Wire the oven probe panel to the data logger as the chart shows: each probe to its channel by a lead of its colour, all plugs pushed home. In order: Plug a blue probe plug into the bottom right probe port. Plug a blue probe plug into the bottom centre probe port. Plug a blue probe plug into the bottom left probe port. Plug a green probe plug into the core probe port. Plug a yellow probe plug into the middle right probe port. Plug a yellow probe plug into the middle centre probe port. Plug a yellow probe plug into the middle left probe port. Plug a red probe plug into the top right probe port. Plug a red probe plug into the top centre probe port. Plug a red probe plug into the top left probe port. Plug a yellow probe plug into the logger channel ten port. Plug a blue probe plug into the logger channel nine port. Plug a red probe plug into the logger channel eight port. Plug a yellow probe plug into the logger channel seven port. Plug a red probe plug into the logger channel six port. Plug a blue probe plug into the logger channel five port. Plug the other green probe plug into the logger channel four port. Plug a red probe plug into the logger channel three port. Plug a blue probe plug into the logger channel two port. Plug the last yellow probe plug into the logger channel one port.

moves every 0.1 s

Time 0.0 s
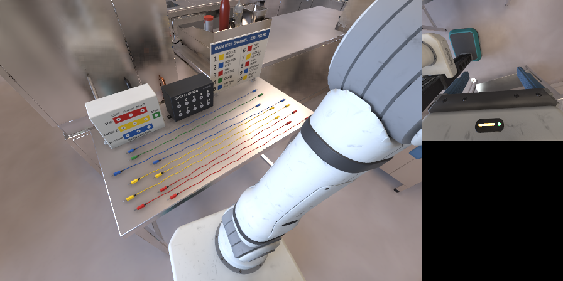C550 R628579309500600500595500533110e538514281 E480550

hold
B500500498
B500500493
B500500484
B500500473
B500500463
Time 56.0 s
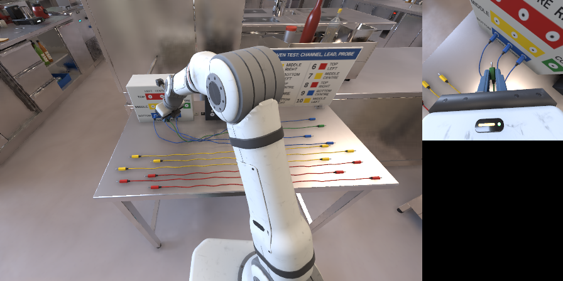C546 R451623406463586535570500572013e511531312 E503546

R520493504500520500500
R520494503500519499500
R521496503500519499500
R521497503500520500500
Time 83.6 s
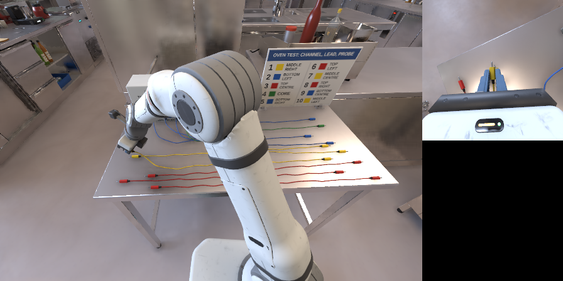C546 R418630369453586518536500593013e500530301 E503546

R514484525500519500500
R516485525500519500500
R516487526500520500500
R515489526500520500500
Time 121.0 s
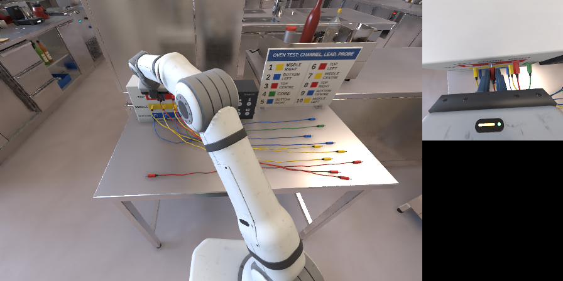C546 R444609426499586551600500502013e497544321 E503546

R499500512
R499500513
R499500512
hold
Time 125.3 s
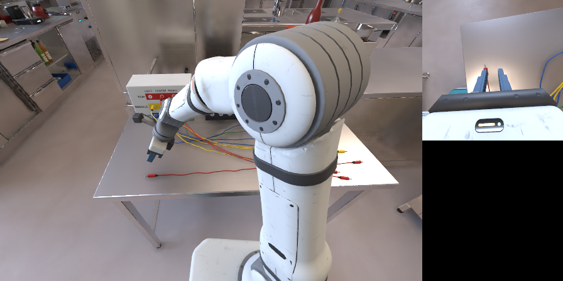C546 R444626352449586500500500600025e518520290 E503546

R500522485499486500500
R497522489499489500500
R495520494500491500500
R497513498
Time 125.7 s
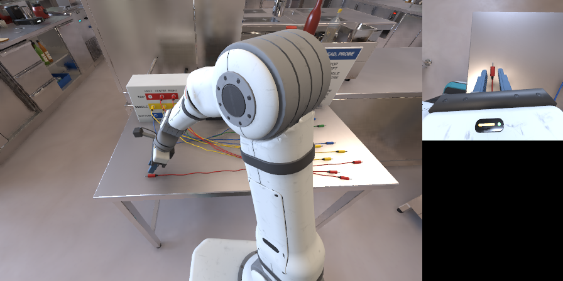C546 R443635347450586490482500598025e513523295 E503546

hold
R501500500500500500500
R500499500
hold
hold
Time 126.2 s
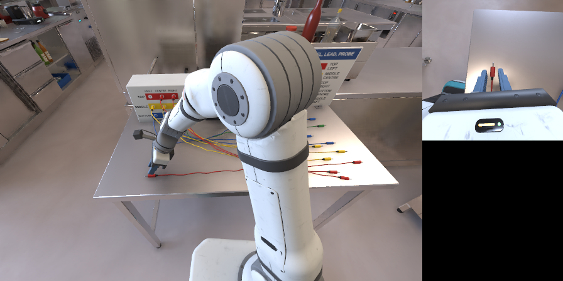C546 R443636347450586490481500598025e513523296 E503546

hold
R498505499500504500500
R497511499500507500500
R496514499500509500500
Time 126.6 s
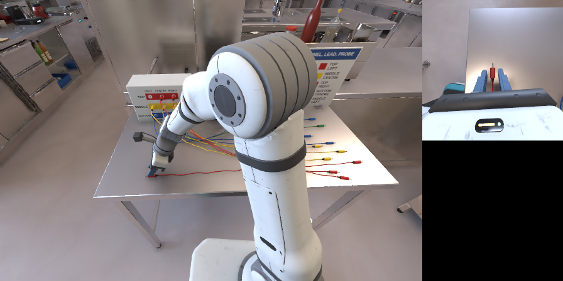C546 R442639346450586493487500599025e512524296 E503546

R497514499500509500500
R498515499500506500500
R499516500
R499512500
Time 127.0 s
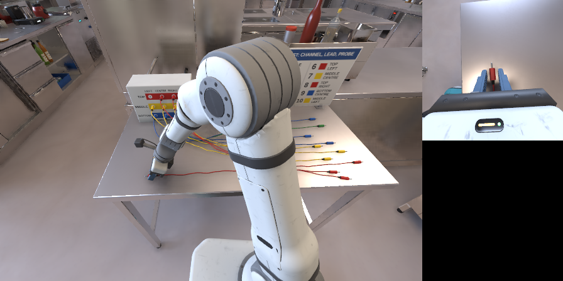C546 R441646346450586497494501600024e509525298 E503546

R500505500
R500502499500500500476
hold
hold
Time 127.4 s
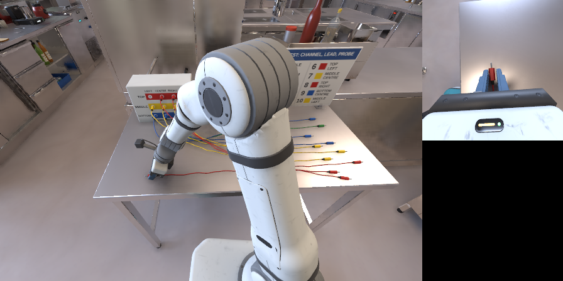C546 R441646346449586497495500600014e509526298 E503546

hold
hold
hold
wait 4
R502491501500502500500
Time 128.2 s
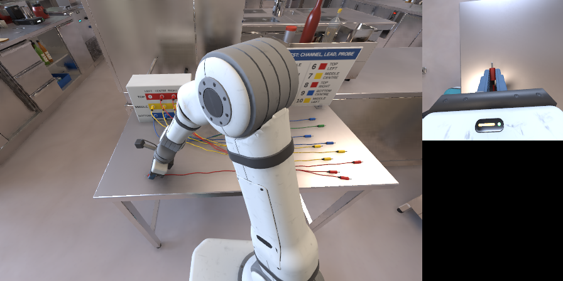C546 R441646346449586497495500600013e509525298 E503546

R503479503500504500500
R502475510500509500500
R498479517500514500500
R495483523500516500500
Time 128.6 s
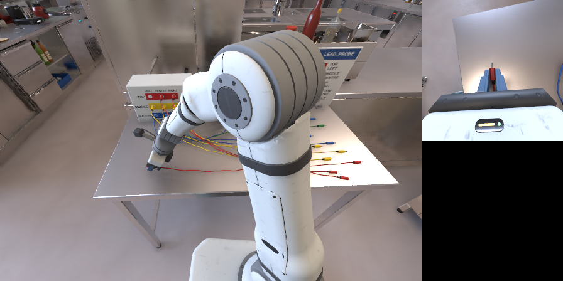C546 R441636352450586505511500599013e513523294 E503546

R494483525500517500500
R494483527500518500500
R494484528500519500500
R494485527500519500500
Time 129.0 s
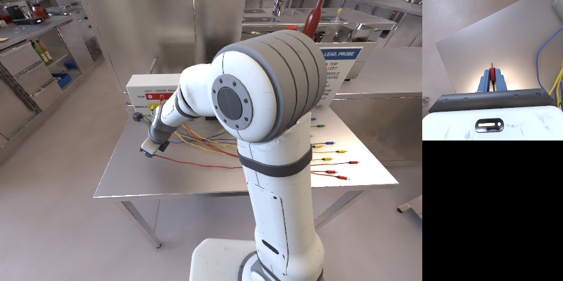C546 R439629363453586518537501593013e513522293 E503546

R494485527500518500500
R494485527500518500500
R494485527501519500500
R494485526501519500500
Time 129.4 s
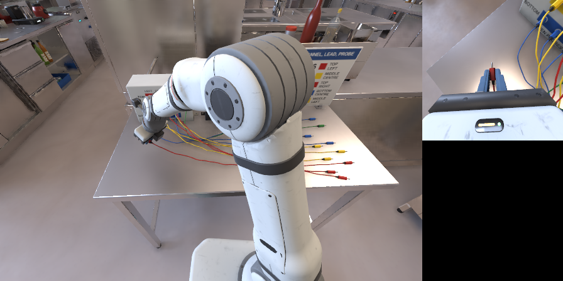C546 R436623375460586531561500579013e511523295 E503546

R494485526500519501500
R495486527500519501500
R495487527500518500500
R495486526500518500500
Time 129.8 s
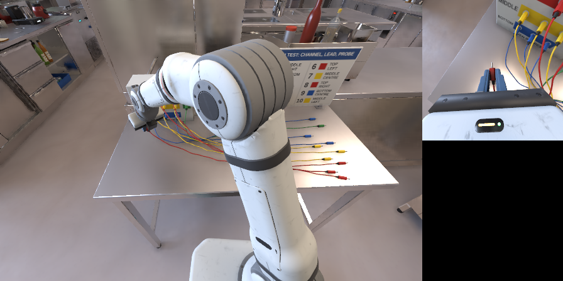C546 R434617387469586540580500560013e507526298 E503546

R495486526500519500500
R496486526501519500500
R495487526501518500500
R495487526500518500500
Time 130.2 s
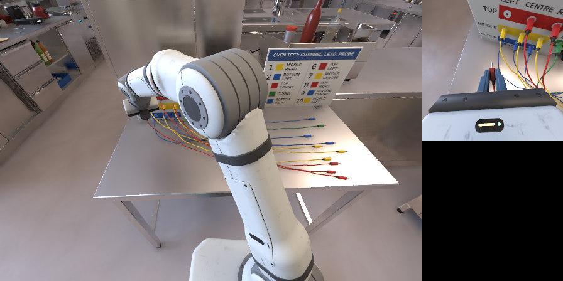C546 R432611398482586548593500536013e502530302 E503546

R496488525500518500500
R497491523501518500500
R498493521501516500500
R497496524500511500500
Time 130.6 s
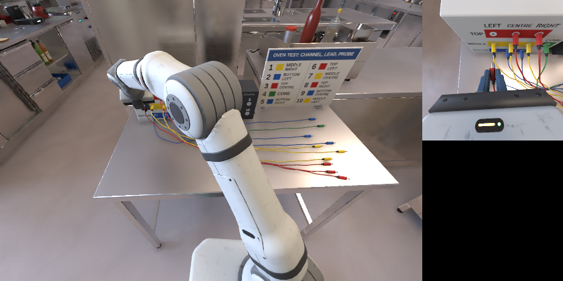C546 R431607408494586551599500512013e496536309 E503546

R497499528500507500500
R498503529500505501500
R499505525501504501500
R499503519501502500500
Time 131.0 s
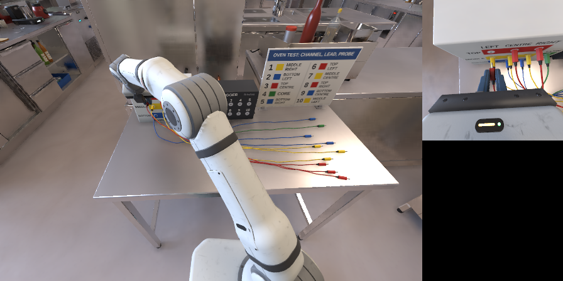C546 R431609419497586551600500505013e492544317 E503546

R499501514
hold
R500499502
hold
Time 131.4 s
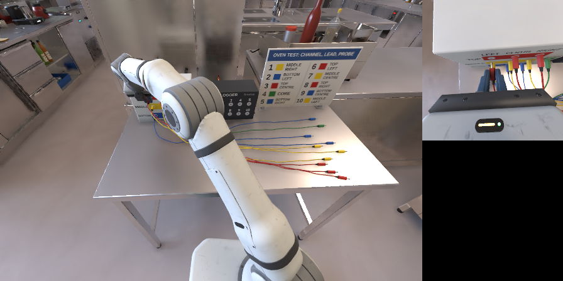C546 R431609422497586552600500505013e491547320 E503546

hold
hold
hold
R500500500
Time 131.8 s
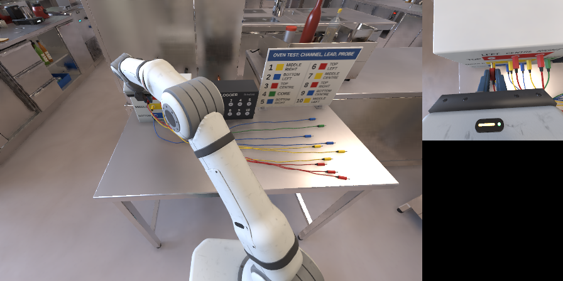C546 R431609422497586551600500505013e491547320 E503546

R500500503
R499500507
R499500509
R499500509
